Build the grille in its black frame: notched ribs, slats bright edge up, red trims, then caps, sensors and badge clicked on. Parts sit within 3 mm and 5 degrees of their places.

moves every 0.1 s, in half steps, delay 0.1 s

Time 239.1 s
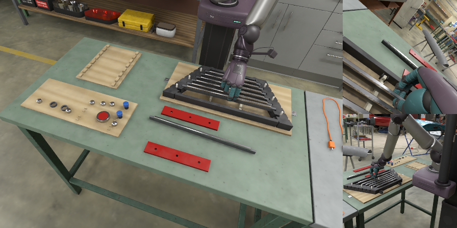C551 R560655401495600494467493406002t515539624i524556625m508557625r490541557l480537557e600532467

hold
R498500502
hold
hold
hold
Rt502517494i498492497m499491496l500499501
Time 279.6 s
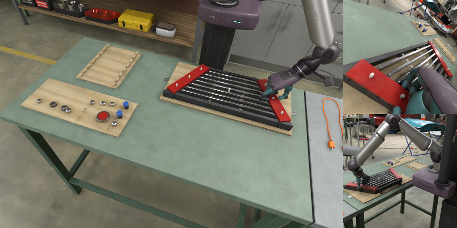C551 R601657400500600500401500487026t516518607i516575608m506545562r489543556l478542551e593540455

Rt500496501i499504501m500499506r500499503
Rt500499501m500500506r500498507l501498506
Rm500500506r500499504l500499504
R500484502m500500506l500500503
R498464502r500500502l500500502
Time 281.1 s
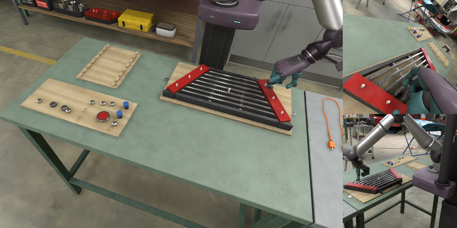C551 R601641400500600500401500487032t516514608i515580609m506544574r490540566l479539559e589531461

Ri500500501
Rt501497506i500505508m500500509
Rt502489513i502514515m499508529
Rt499480514i506521514m499535546
Rt500478509i505518507m500557540
Ri504509501m501552521
Rt500494499i504503499m501531503
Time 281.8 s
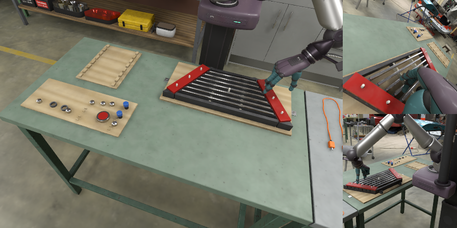C551 R601641400500600500401500487094t516490624i521604625m506594626r490540566l479539559e590531461

Rt499498499m501512499
hold
hold
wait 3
R474496499500494500500t500508501i500494501m500494500e482492498
R445496494500486500500t500518501i500484501m500487500
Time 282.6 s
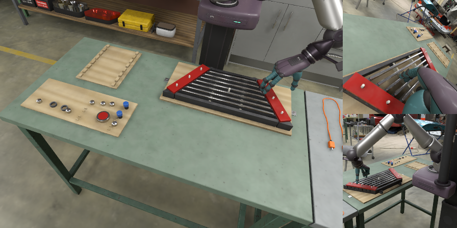C551 R600641400500600500401500486096t515490623i524604624m506605625r490540566l479539559e589531461

R408496488500476500500t500517501i500485501m500487500
R384496484500468500500t500514500i500488500m500487500
R368496484500464500500t500514500i500488500m500488500
R359496483500462500500t500514500i500488500m500488500
R357498483500460500500t500513500i500488500m500488500e429472516
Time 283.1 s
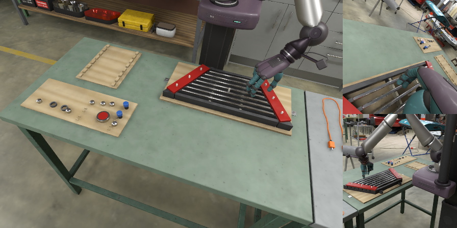C551 R578641396500600500406500466052t515515624i524581625m506583625r490540566l479539559e578524463

R357498481500460500500i500489500m500488500
R355498481498460500500t500501500i500495500m500490500
R355498481498462500500t500501500i500496500m500495500
R355498483498462500500t500499500i500499500m500501500
R355500483500462500500t500505499i499496499m500499499r500501499l500500499
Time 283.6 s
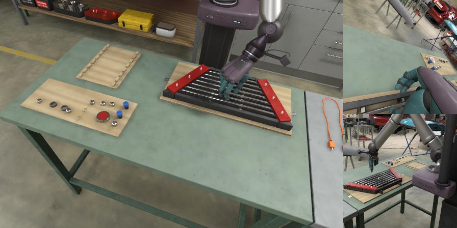C551 R548641391500600500420500441034t515522624i524571625m506571625r490540566l479539559e564521466

R359502483500462500500t499500500i500499500m500499500r500501500l500500501
R368506484498464500500t500504500i500498500m500496500r500500499l501500500e423508496
R392512487498470500500t500500501i500501500m500501500r500500501l501500501
R419516493498478500500t500505499i500498499m500498499r500500499l500500499
R453514497t500499500i500501500m500501500r500500501l500499500
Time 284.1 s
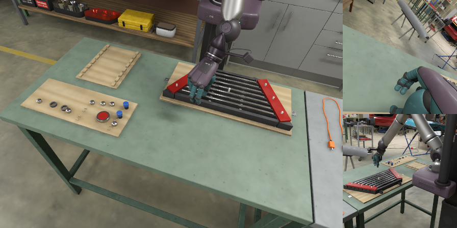C551 R523643387500600501436501423029t515525624i523569625m506570624r490540566l479539559e549522465

Rm500500501
Rl500500501
hold
R498498502
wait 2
B501497500
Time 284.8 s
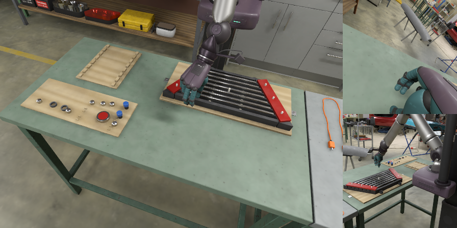C551 R521644387500600500438500422031t515524624i524570625m506570625r490540567l478539560e548523464

B502490500
B505479500
B507467499
R494500503 B509457499
B511449499
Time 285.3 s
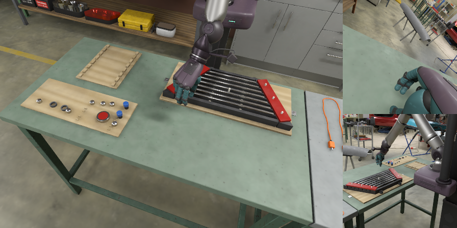C551 R509644388500600500437500422031t515524624i524570625m506570625r490540567l478539560e534523466

B513443499
B513440499
B513438499
B514438499
B514440499
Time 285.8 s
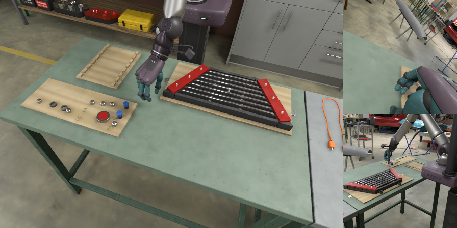C551 R476644392500600500437500422031t515524624i524570625m506570625r490540567l478539560e500523470

B512444499
B510450499
B509458499
B507468499
B505479500
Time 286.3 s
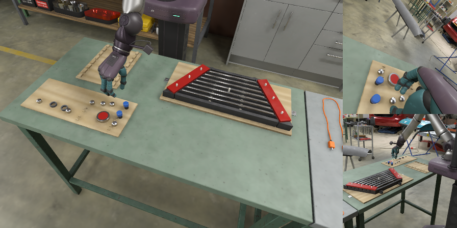C551 R446644396500600500437500423031t515524624i524570625m506570625r490540567l478539560e474523473

B502490500
hold
hold
hold
hold
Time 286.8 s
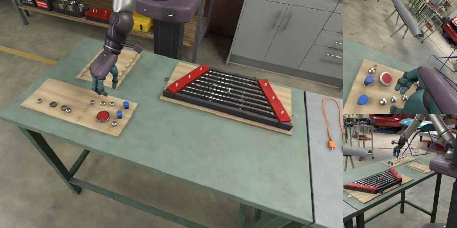C551 R443644396500600500437500422031t515524624i524570625m506570625r490540567l478539560e471523473

R498514500
R500530498
R500548498
R500558496
R500562498e537546450
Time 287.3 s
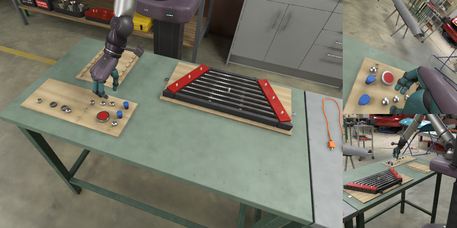C551 R443649395500600500437500423031t515524624i524570625m506570625r490540567l478539560e475527468

R500560498e522546457
R500550500e501536470
R500538500e484528480
R498522500e483516490
Re489508495
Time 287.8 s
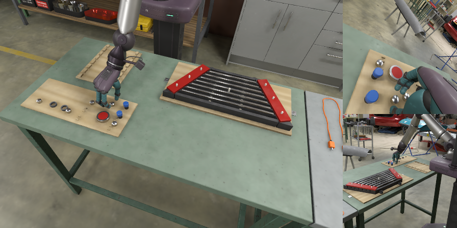C551 R443660395500600500437500423031t515524624i524570625m506570625r490540567l478539560e476534462

hold
hold
hold
R498500504t500504500i500496500m500495500
hold
R501500506t500504500i500496500m500494500
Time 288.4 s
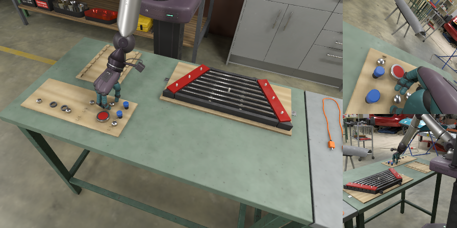C551 R443661394500600500437500423025t515527624i524567625m506567626r490540567l478539560e475535462

Rt500504500i500496500m500494500
R500498504i500496500m500495500
Rt500503500i500496500m500494500
Rt500503500i500496500m500494500
Rt500504500i500496500m500494500
